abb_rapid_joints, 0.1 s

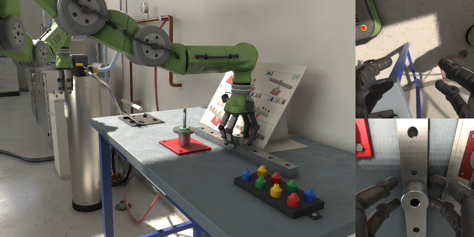R joints 1 46 7 37 145 110 144, 664 -205 35, -1 0 -100, 100 -1 -1, 43, tips 18 -29 147, 18 30 147, -18 30 147, -18 -30 147. L joints 59 -21 77 57 120 149 -45, 288 537 126, 0 0 -100, 27 96 0, 64, tips 18 40 146, 18 -40 147, -18 -40 147, -18 40 147. Torso joints 746. Base. Camera 44 -926 328, 48 85 -23, 87 -49 1
T_ROB_R: MoveAbsJ [0.9,46.0,7.1,37.0,144.7,110.0,144.3], vmax, fine, tool0;
T_ROB_R: g_MoveTo 43.1;
T_ROB_R: Set_thumb [18.4,-29.2,146.9];
T_ROB_R: Set_index [18.4,29.9,146.7];
T_ROB_R: Set_middle [-18.4,29.8,146.7];
T_ROB_R: Set_ring [-18.4,-29.8,146.7];
T_ROB_L: MoveAbsJ [59.0,-20.6,77.1,56.7,119.6,148.7,-45.1], vmax, fine, tool0;
T_ROB_L: g_MoveTo 63.9;
T_ROB_L: Set_thumb [18.3,40.1,146.4];
T_ROB_L: Set_index [18.4,-39.8,146.9];
T_ROB_L: Set_middle [-18.4,-40.0,146.8];
T_ROB_L: Set_ring [-18.4,40.0,147.0];
Set_torso [745.9];
Set_base [0.0,0.0,0.0];

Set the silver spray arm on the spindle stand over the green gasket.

T_ROB_R: MoveAbsJ [1.0,47.0,5.2,35.9,146.3,106.6,145.9], vmax, fine, tool0;
T_ROB_R: g_MoveTo 33.5;
T_ROB_R: Set_thumb [18.4,-23.1,146.9];
T_ROB_R: Set_index [18.4,24.9,146.7];
T_ROB_R: Set_middle [-18.4,24.8,146.7];
T_ROB_R: Set_ring [-18.4,-24.8,146.7];
T_ROB_L: Set_thumb [18.3,40.7,146.8];
T_ROB_L: Set_index [18.4,-39.7,146.9];
T_ROB_L: Set_middle [-18.4,-40.0,146.9];
T_ROB_L: Set_ring [-18.4,40.4,146.9];
Set_base [-0.1,0.0,0.0];
